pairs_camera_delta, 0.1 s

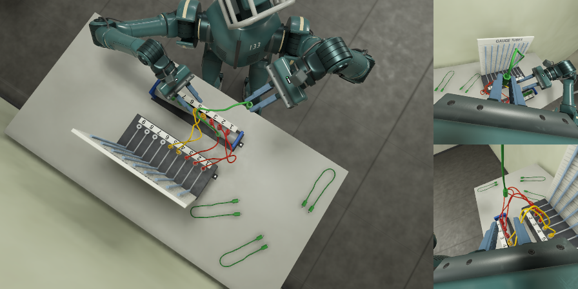R -75 -134 884, 56 63 53, -71 70 -9, 34. L 90 -102 671, -78 44 45, -43 -89 12, 15. Base. Camera 1187, 0 -13 -99

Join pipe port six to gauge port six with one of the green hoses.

R: position x=+0 y=+0 z=+0 | L: position x=-4 y=-7 z=-7 rotation rx=-0.3 ry=-1.0 rz=+0.9 grip=-15 | base forward=+0 left=+0 turn_left=+0.0
